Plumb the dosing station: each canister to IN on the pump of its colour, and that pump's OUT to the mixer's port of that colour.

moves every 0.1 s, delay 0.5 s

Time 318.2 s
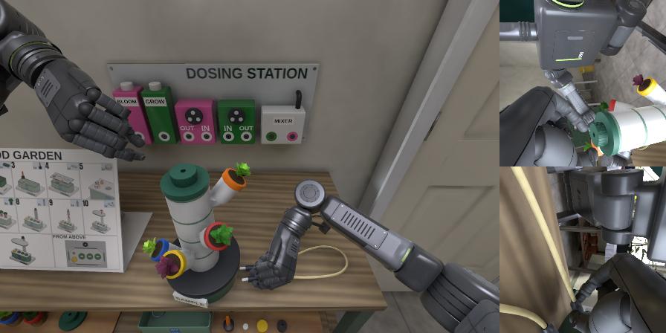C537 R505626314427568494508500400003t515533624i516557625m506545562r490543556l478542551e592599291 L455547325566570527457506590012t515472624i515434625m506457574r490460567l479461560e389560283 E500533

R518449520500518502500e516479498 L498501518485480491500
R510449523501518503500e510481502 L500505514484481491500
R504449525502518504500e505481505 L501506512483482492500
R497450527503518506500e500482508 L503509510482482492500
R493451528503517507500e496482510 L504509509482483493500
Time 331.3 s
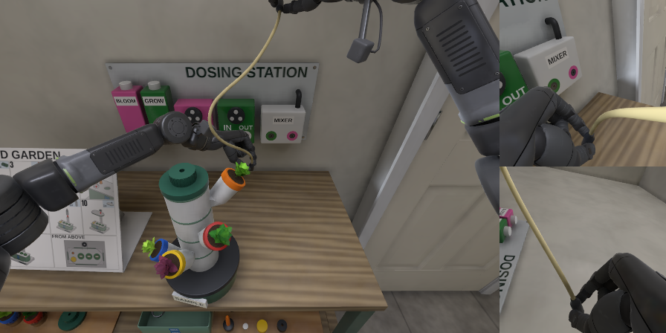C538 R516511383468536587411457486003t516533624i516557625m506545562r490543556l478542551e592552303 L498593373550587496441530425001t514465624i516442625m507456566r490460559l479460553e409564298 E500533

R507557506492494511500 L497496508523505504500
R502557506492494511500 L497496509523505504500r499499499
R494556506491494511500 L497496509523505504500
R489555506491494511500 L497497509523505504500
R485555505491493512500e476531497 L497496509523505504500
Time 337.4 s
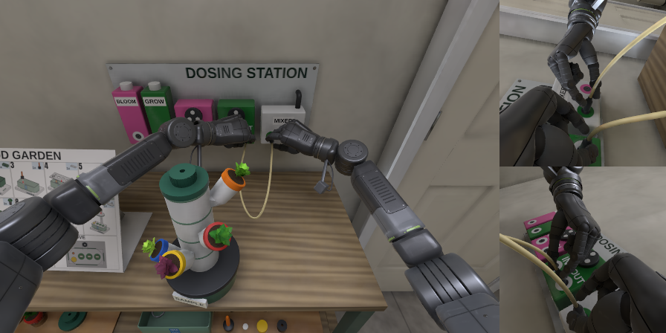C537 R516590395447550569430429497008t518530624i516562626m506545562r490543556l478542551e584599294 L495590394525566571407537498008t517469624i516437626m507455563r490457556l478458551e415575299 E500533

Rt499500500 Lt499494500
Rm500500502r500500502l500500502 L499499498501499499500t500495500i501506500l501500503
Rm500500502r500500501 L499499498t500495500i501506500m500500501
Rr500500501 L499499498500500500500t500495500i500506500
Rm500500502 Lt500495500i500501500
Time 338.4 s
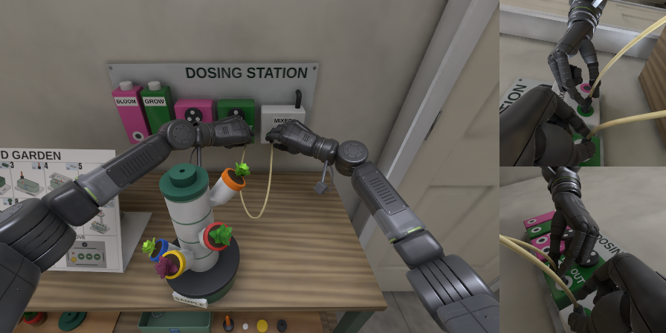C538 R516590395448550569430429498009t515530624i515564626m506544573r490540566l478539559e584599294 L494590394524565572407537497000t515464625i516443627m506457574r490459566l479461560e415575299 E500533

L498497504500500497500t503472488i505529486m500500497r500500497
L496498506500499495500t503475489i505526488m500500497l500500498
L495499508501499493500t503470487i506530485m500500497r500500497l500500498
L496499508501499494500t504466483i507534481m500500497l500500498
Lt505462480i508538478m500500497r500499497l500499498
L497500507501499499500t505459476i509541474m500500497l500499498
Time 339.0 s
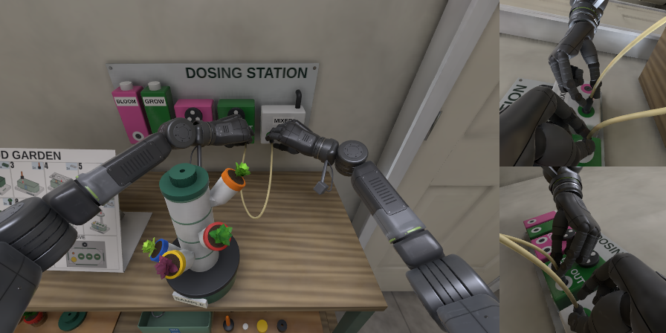C538 R516590395448550569430429498009t515530624i515564626m506543574r490540566l478539559e584599294 L495589394525565571408538498000t515462625i516445626m506456570r490459562l479460556e415575299 E500533

L497500507t506456473i510544470r500499498
Lm500499498r500499498
L498500507501499499500l500499499
L498501508501499494500r499499499
L498503509500499488500
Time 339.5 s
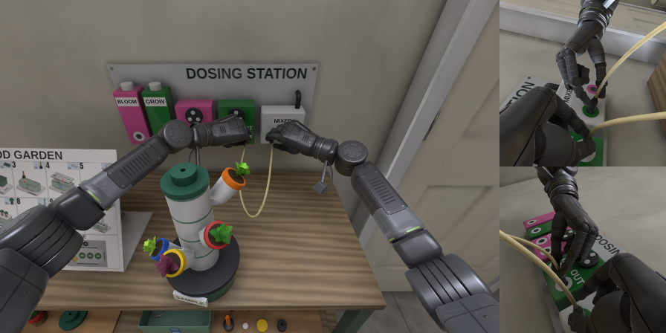C537 R516590396448550569430429498009t515530624i515564626m506543574r490540566l478539559e584599295 L494589396530563571411545498000t516462625i516445626m506456565r490459558l479460553e416579299 E500533

L496504510500498484500
L494503511501498483500
L494502512501498483500
L494502512501498485500
L496503509500498490500
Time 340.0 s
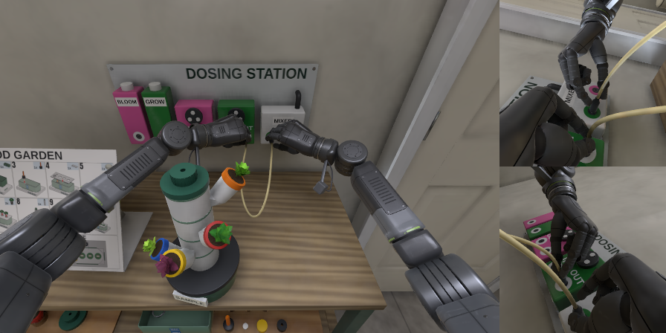C537 R516590396448550569430429498009t515530624i515564626m506543574r490540566l478539559e584599295 L495589396536561571415552499000t517460624i516444627m506455563r490458556l478458551e417583299 E500533

hold
hold
hold
Rt500504500i500495500 L498500505
R499501501499500499500t500505500i500494500 L498500502
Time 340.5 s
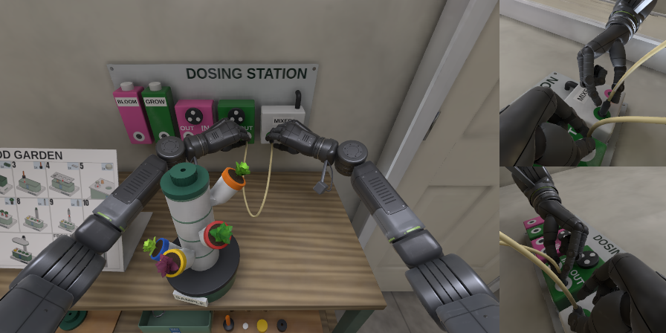C537 R516590396448550569430429498009t515530624i515564626m506543574r490540566l478539559e584599295 L494590397549550571429571499000t517460624i517444627m506455563r489458556l478458551e422594296 E500533

Rt500505500i500494500 L500499498e493500498
Rt500505500i501494500 L501499494e492500497
Rt500504500i501494500 Le495500498
R500497497t500505498i501493497 L500498496t506461477i510544472r500499500
Rt502521491i504478490m500500498r500500498l501500498 Lt506461476i510545471
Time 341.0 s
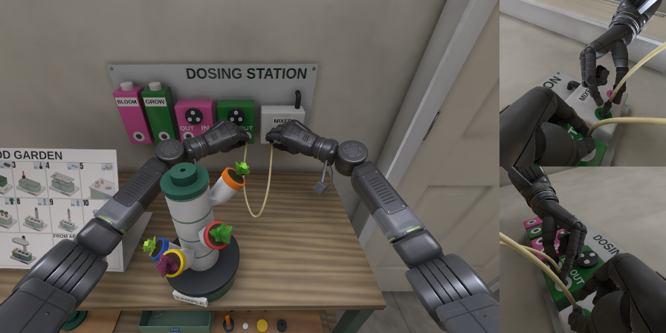C537 R516590395448550569429429498004t515533624i515561626m506543574r490540566l478539559e584599295 L494590397549549572430572499000t516460624i517443627m506455563r489458556l478458551e422596294 E500533

Rt505538480i508464478m500500497r500500497 Lt507459474i511546469
Rt506542477i509460475m500500497l501500497
Rt505534484i507467482m500500497r500500497
R500497499t503526489i505474488m500500497r500500497l501500498
R501497500500500501500t503521492i504478491m500500497l500500498
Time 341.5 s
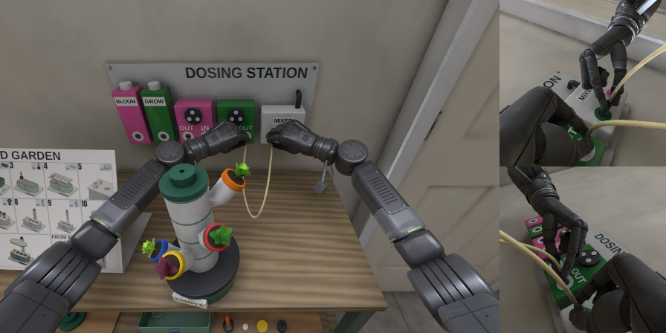C538 R516590395448551569429430498000t515535625i516555626m506543574r490540566l478539559e584599294 L494590395548549572431572498000t515459624i516443627m506455563r490457556l478458551e420596293 E500533

R501497502500500502500i504478490m500500497r500500497l500500498
R502498505500500504500t503527489i505474487m500500497l500500498
R503499506501500506500t504532485i506470483m500500497r500501497l500501498
R504500507501501507500t504536482i507466480m500500497l500501498
Rt505540479i508463477m500500497r500501498l500501498
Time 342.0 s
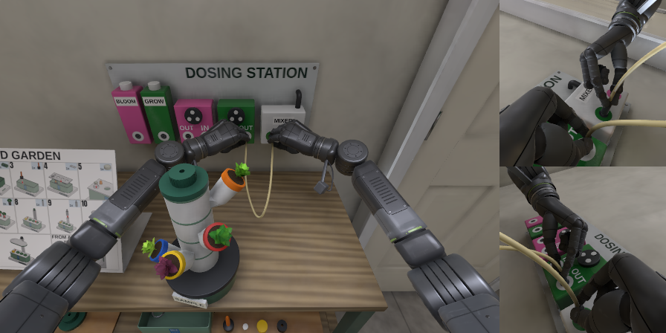C538 R516590395448551569429430498000t515537624i516554626m506544569r490540561l479539556e585599293 L494590395548549573431572498000t514458623i516443627m506455563r490457556l478458551e420596292 E500533

R502500507500501502500t506543475i509460473m500501498r500501498 Lt510475484i507533477
Rt506545473i509459471l500501499 Lt510482489i503514490
R502500506m500501499r499501499l500501499
Rr499502499 Lt510482489i504515488
Lt509481489i504516487
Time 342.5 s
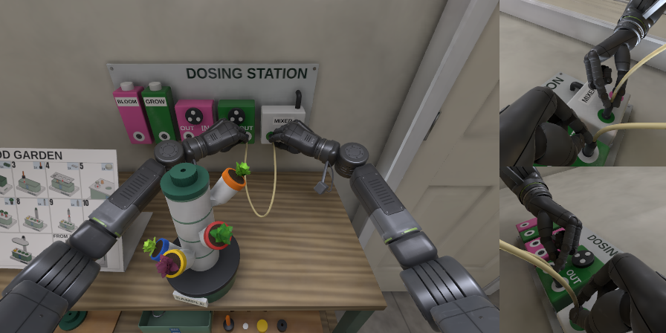C537 R516590396444546569435424498000t516536625i517553625m507544565r490541558l479540553e582601295 L494588395549548573431572498000t509445617i519460620m506455563r490457556l478458551e420596294 E500533

L500500501t508481488i504517486
L500500502t507488493i503510492m501500498r500499498l500499498
L500500502t504521509i497479511m500503511r500503510l501503509
Lt503523509l501503509
Li498481509
Li499490504r500500503
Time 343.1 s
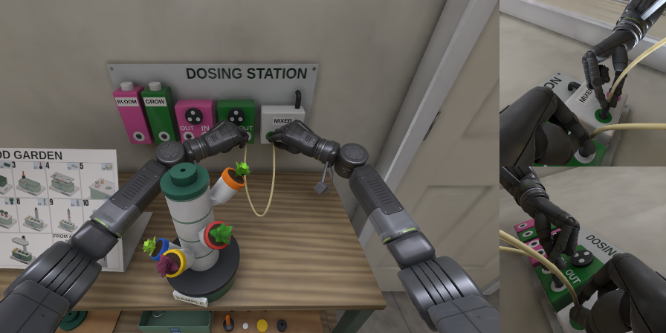C537 R516590397443546568436423498000t516537624i517554626m507545563r490543556l478542551e581601295 L494590395549549572431572498000t511440615i520469615m506454563r490457556l478458551e420596294 E500533

Lt505515505
Lt506513506i499491504
R501500507500502503500 L500501501t506511506
R500500507500502509500 Lt506510505
R500500508500501514500 Lt506509505i499492503
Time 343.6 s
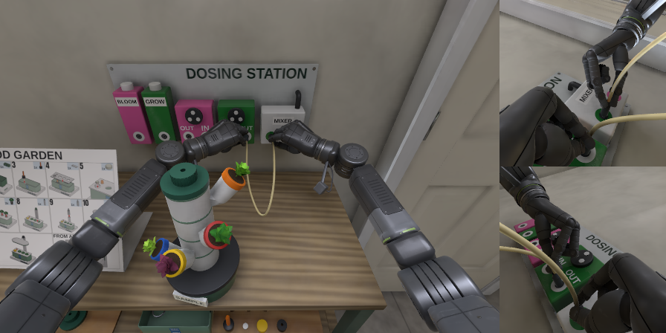C537 R516590397443546568436423498000t516538624i517554626m507545563r490543556l478542551e581601295 L494590396549549572431572498000t509449618i519461621m506457574r490460566l479461559e421596294 E500533

R502502510500501517500 Lt506508505i498493503
R503502511500501517500
R503502511500502517500 Lt507507505
R503502510500502513500 Lt507506505
Lt507505504
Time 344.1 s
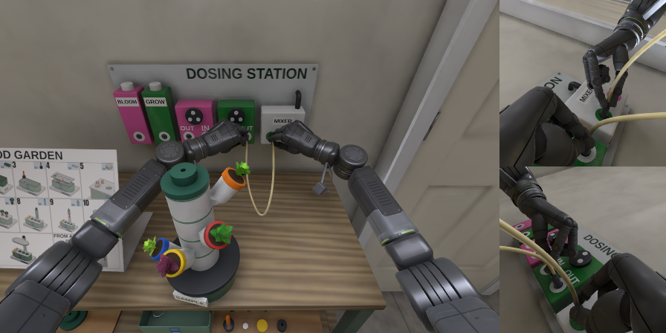C537 R516590397441543568439420498000t516538624i517554626m507545563r490543556l478542551e579602295 L494590396548549573431572498000t509450619i519460622m506456574r490460566l479461560e421596294 E500533

Lt507505504
R502499509500502501500 Lt508502501i500502499
Lt510487493i504517490m501501497r500500498l500499498
Lt512473481i507530478m501500497r500500497l501500497
Lt513468477i508531474m500500497l501500497
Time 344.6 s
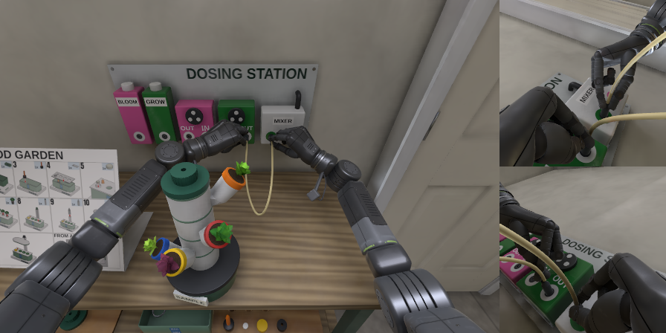C537 R516590398431527567462407499000t517538624i517554626m507545563r490543556l478542551e570607294 L494589396549549573431572498000t508448621i518459622m506456575r490460566l479461560e421596294 E500533

Lt512471480i507527477m500500497r500500497l501499497
Lt512475483i505520482m500500497r500500497l501500498
Lt507501502i498488508m500500497l500500498
Lt506504503i498485510m500500497r500500497l500500498
Lt506508504i500483511m500500497l500500498
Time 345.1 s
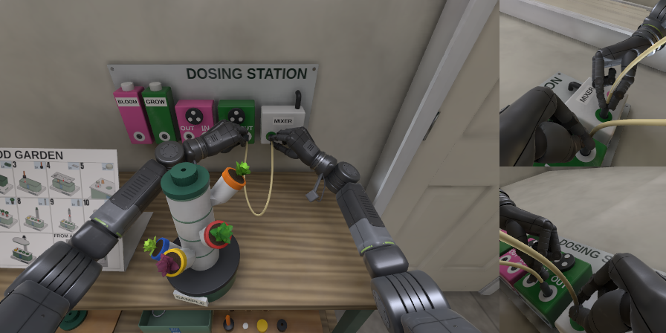C537 R516590398431526568464407499000t518538624i517554626m507545563r490543556l478542551e570608293 L494590396548549573431572498000t509446619i519464619m506455573r490460564l479461558e421596294 E500533

Lt505517506i502480509m500500497r500499497l500499498
Lt504507502i502492504m500501498r500499499
Lt503512504i500488505m500501498r500499498l500499499
Lt505501501i502501500m500502500r500499500l500499500
Lt507485493i504516490m500503500r500499501l500500501
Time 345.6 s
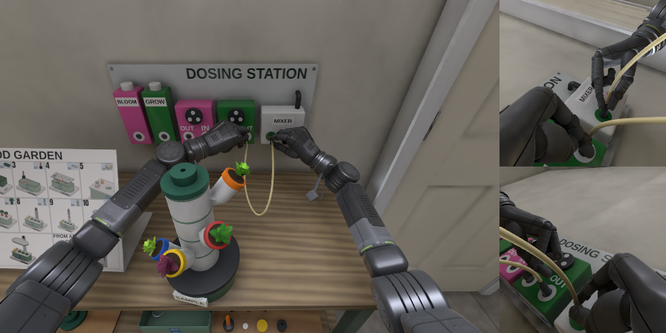C537 R516590398431526568464407499000t518538624i517554626m507545563r490543556l478542551e569608293 L494590396549549572431572498000t509441616i517469616m506451571r490460560l479460554e421596294 E500533

Lt510471482i507528477m500502499r500499501
Lt510471481m500501498r500499499l500500499
Lt510474483i507524479m500500497
Lt510478486i503512489r500499498l500499498
Lt510479487i502507494m500501499
